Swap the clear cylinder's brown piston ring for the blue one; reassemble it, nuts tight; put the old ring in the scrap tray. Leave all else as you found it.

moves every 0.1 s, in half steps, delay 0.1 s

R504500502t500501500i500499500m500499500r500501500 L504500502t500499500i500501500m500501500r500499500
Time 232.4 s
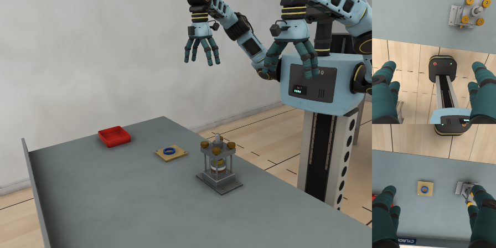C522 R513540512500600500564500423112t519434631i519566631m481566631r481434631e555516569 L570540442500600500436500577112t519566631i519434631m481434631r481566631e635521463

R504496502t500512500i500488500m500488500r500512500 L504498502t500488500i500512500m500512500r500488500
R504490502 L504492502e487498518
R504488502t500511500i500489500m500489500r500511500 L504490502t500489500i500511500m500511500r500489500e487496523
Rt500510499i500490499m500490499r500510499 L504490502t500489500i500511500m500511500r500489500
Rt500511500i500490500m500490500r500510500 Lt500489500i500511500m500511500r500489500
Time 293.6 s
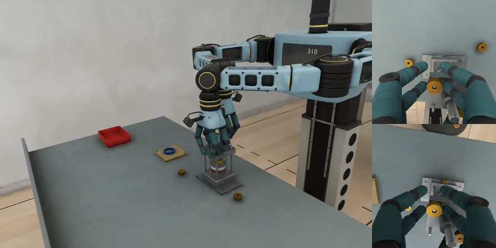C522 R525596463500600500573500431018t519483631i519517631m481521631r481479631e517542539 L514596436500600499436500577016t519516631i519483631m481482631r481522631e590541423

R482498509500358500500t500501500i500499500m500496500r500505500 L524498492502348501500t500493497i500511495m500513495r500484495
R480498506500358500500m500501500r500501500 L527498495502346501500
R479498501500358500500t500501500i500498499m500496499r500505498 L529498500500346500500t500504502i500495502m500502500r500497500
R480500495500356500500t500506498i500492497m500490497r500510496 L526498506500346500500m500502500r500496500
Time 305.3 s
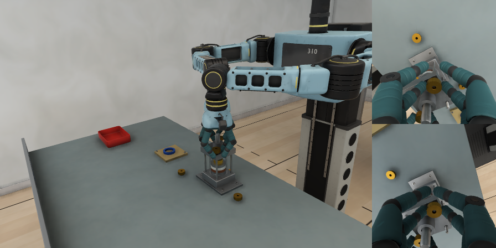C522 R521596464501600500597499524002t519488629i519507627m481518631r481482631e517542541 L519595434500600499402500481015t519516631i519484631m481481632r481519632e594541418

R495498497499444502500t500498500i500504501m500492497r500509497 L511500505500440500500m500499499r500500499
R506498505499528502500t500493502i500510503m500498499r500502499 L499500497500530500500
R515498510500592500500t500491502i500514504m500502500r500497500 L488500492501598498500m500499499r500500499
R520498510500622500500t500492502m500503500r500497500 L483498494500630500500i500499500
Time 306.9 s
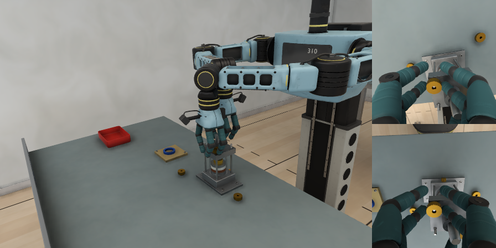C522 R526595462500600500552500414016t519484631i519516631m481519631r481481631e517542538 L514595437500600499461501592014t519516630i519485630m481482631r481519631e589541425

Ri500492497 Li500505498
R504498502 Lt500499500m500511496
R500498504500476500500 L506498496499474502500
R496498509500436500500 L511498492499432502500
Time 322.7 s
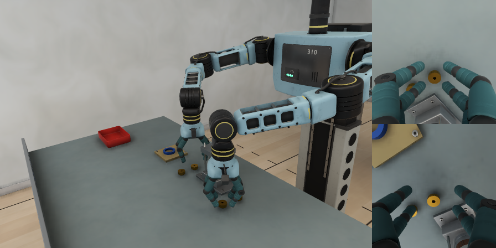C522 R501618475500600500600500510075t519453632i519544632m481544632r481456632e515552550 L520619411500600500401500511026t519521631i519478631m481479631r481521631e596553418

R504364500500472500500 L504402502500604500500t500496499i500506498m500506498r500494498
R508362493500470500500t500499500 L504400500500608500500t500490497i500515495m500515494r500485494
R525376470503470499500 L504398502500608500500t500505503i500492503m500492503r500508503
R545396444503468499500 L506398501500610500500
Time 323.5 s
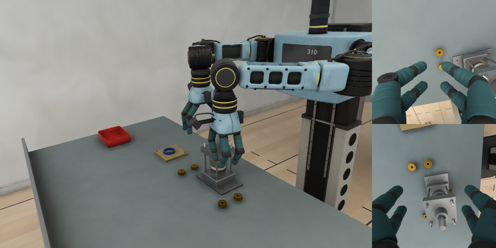C522 R511585461500600500591500542094t519445631i519555631m481555631r481445631e517537539 L522587411499600500475500597021t519519631i519481631m481481631r481519631e598538413

R559514428499476502500 L583454511501610498500
R537528460497484501500 L595474515501608498500
R517526484497490501500 L600486514501608498500
L600494517501610498500
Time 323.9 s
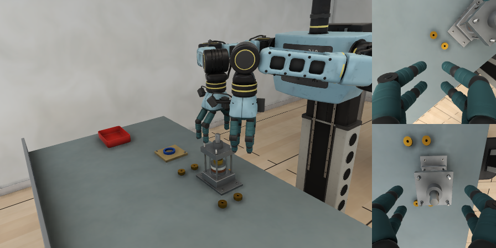C522 R520588449500600500585500553094t519445631i519555631m481555631r481445631e523538526 L535579412499600500537500593022t519519631i519481631m481481631r481519631e609535405

L600496517501610498500
L600498517501606498500e581500466
L589498514501592498500e573500473
L570500511501574498500
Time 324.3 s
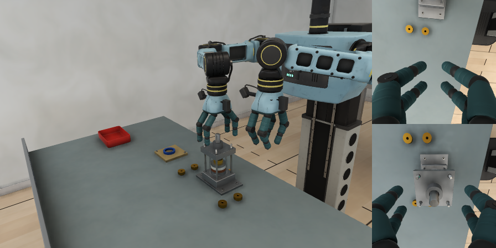C522 R520589449500600500584500555094t519445631i519555631m481555631r481445631e523539526 L551579415499600500584501555022t519519631i519481631m481481631r481519631e623536397

L545500508501548498500
hold
hold
hold
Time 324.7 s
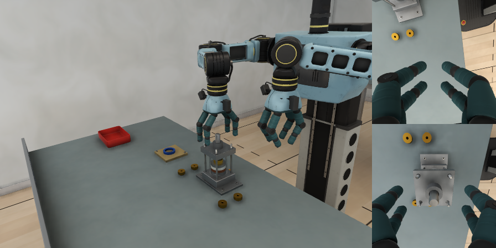C522 R520589449500600500584501555094t519445631i519555631m481555631r481445631e523539526 L558579416499600500595501531022t519519631i519481631m481481631r481519631e631536395

hold
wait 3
R499500506 L500498504
hold
L500498504
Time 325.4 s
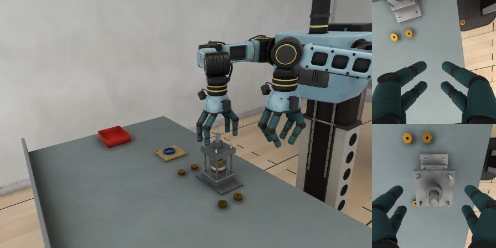C522 R520589449500600500584501554094t519445631i519555631m481555631r481445631e523539526 L558579416500600501595500530022t519519631i519481631m481481631r481519631e631536395

hold
R501498503
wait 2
R501512503m500499500
R501526503
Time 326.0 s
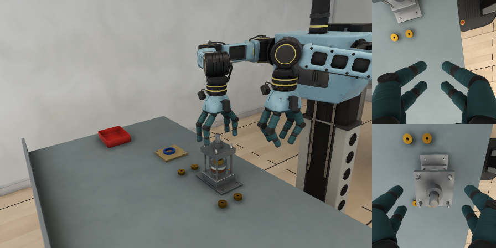C522 R520589449500600500584501554094t519445631i519555631m481555631r481445631e523539526 L558579416500600501595500530022t519519631i519481631m481481631r481519631e631536395

R501542503501500498500
R501550503
R501550503
R501542503
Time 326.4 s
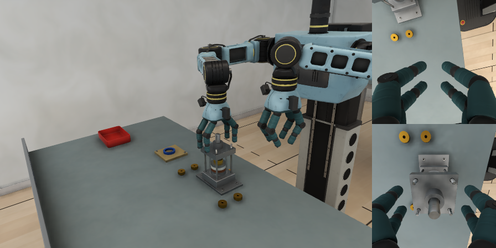C522 R520596449500600500584500555094t519445631i519555631m481554631r481445631e523541526 L558579416500600501595500530022t519519631i519481631m481481631r481519631e631536395

R501528503
hold
hold
Rt500506500i500494500m500495500r500505500
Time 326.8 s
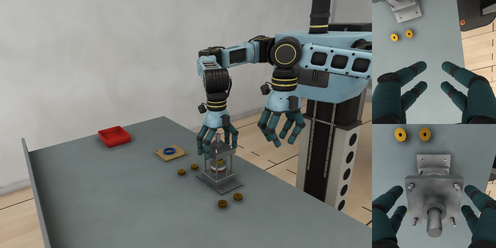C522 R520601449500600500584499555094t519445631i519555631m481554631r481445631e523544526 L558579416500600501595500530022t519519631i519481631m481481631r481519631e631536395

Rt500504501i500494501m500495501r500505501
Rt500518501i500473500m500474500r500527500
Rt500505500i500495500m500496500r500504500
Ri500502499m500503499r500502499
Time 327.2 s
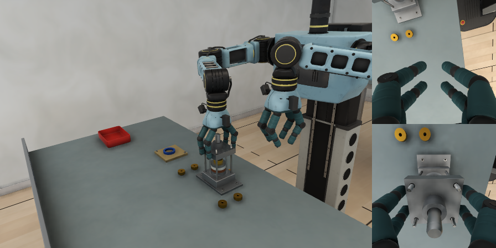C522 R520601449500600500584500555076t519454632i519545632m481545632r481454632e523544526 L558579416500600501595500530022t519519631i519481631m481481631r481519631e631536395

Rt500510500i500482499m500483499r500517499
Rt500527497i500456491m500456491r500542492
Rt500540491i500438477m500439478r500559479
R501496503t500535493i500445482m500446483r500554483
R501490503t500530495i500452487m500453487r500547488
R501482503t500524497i500459491m500460491r500539492
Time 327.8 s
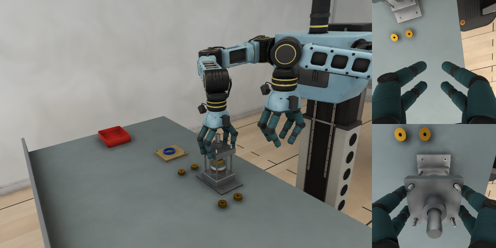C522 R520601449500600500584499554073t519456631i519545632m481545632r481456632e523544526 L558579416500600501595500530022t519519631i519481631m481481631r481519631e631536395

R501474503t500520498i500465494m500466494r500533495
R503468504t500518499i500468495m500469496r500530496
R503464504t500516499i500471496m500472497r500527497
R503464504t500515499i500472497m500473497r500526497
